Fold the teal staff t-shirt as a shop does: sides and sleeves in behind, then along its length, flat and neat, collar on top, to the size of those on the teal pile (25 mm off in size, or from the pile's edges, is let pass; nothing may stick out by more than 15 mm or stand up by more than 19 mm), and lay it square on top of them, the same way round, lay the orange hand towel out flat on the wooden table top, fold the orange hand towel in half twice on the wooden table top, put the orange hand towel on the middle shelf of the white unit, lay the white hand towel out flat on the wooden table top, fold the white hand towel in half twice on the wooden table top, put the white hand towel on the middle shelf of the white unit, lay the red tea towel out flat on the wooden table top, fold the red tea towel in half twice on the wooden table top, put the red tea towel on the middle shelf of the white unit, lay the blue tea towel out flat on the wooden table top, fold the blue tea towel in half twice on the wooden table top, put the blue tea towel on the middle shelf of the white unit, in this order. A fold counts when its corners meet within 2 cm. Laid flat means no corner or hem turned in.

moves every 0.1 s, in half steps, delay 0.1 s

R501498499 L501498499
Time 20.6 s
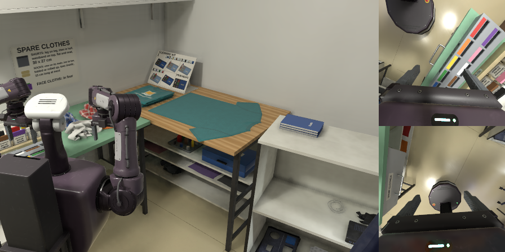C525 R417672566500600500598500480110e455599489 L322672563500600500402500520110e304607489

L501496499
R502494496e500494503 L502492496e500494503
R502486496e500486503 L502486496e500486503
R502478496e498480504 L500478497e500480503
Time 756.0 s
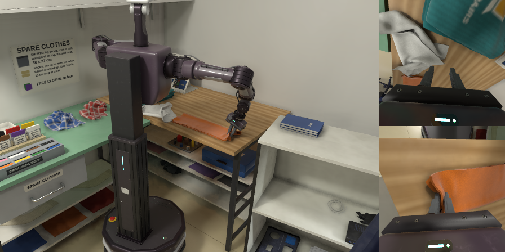C525 R568708661477595520426469560011e564601586 L454675775531595497534492594039e369599740

R485468510496500496500
R487470509496500496500
R490474506
R493480504497500497500
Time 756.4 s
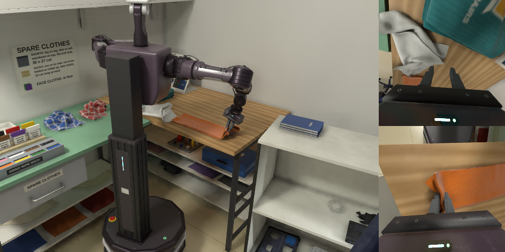C525 R565702662479596518426473561011e564601586 L454675776531595497534492594039e369599741

R493490501
hold
hold
hold
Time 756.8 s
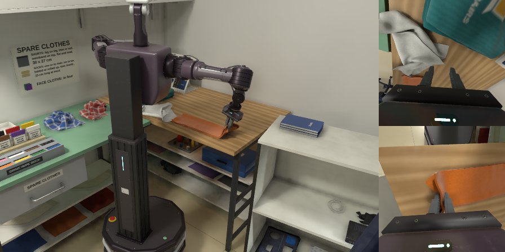C525 R565700663480597517425474561011e564601586 L454675775531595497534492594039e369599740

R499498499
R497496500
R493488504499500499500
R484478509497500497500
R475468517496500496500
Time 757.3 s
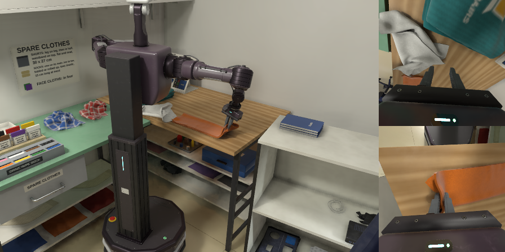C525 R563697664481597515425476562011e564601586 L454675775531595497534492594039e369599740

R472458522495500494500
R467456526495500494500
R464458526496500496500
R466462525496500496500
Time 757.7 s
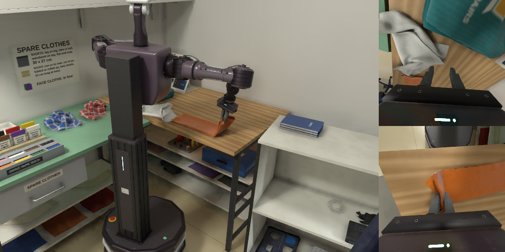C525 R557689670485598513424480562011e566602590 L454675776531595497534492594039e369599740

R464464526495500494500
R463466528495500494500
R463468528495500494500
R463470528495500494500
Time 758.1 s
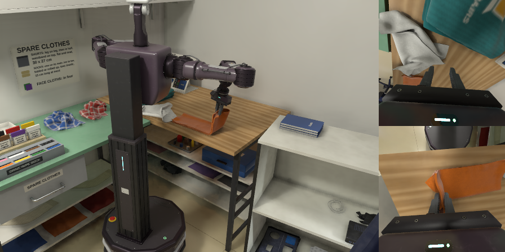C525 R549682676489599509424486563011e570603598 L454675775531595497534492594039e369599740

R461472529493498493500e523496571 Le503500500
R463476528492498491500e520482576 Le503500500
R467478524493500493500e514470573 Le503500500
R469480522493500493500e508464573
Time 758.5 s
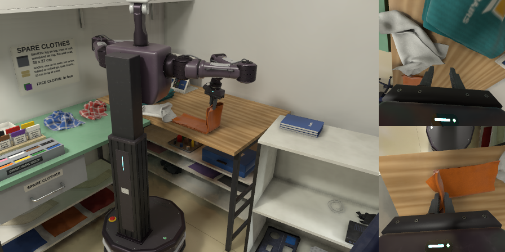C525 R541677682495600504423493563011e574599613 L454675776531595497534492594039e369599740

R463478525492500491500e505454584 Le505494503
R458478532494500490500e496444597
R457480533494500490500e487438597
R458486532492500491500e476436596
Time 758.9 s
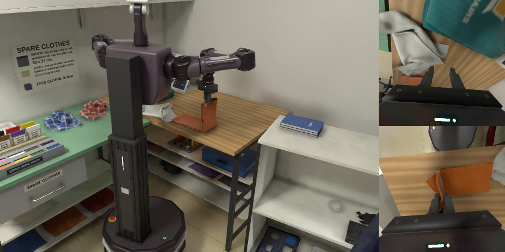C525 R532672690503600498423504563011e574588632 L454675776531595497534492594039e369598740

R460490530492500491500e469444594
R460496530492500491500e463452591
R461506529493500493500e457460587
R460516527493500493500e451466584
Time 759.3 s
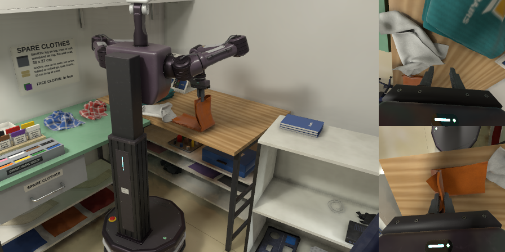C525 R525672696509599492423512563011e566576652 L454675776531595497534492594039e369598740

R460524527495500491500e445472583
R463530528496500493500e446486578
R463536528495500494500e449504575
R463540525493500493500
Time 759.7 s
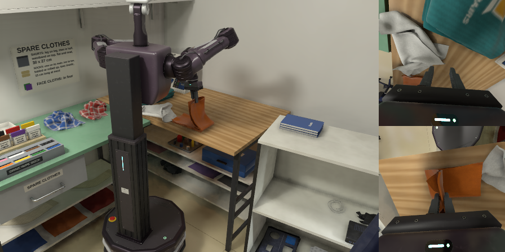C525 R516679702515598487424519562011e554573669 L454675776531595497534492594039e369598740

R466540525495500491500
R466540525496500493500
R467538524495500494500
R469536522493500493500
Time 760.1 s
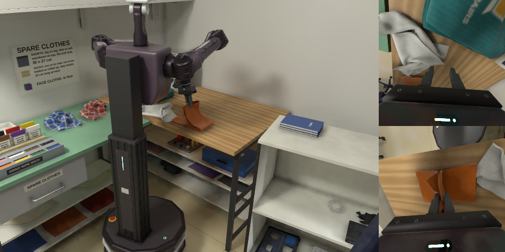C525 R508689709521596482426528561011e543579683 L454675776531595497534492594039e369598740

R470536521494500490500
R469538519494500490500
R470540521492498491500
R473540518492498491500
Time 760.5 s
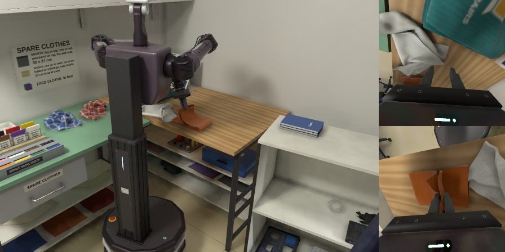C525 R502697714528593477428536559011e529587693 L454675776531595497534492594039e369598740

R475542517494500490500
R476540516494500490500
R479532513496500493500
R488522508499500496500
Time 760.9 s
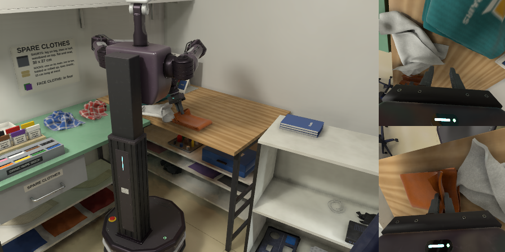C525 R496705718534590472431544557012e515596699 L454675776531595497534492594039e369598740

R496510501499500499500
hold
hold
hold
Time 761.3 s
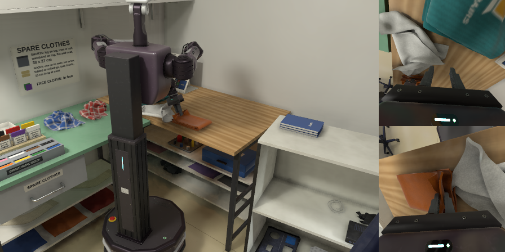C525 R496707718535589471431545557012e513598699 L454675776531595497534492594039e369598740

hold
hold
R503500497
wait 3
R499496499500500500514
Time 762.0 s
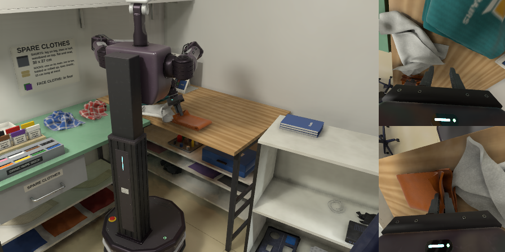C525 R496707718535589471431545557012e513598699 L454675776531595497534492594039e369598740

R497492500500500500517
R497492500
R497494500
R491492505503500503500
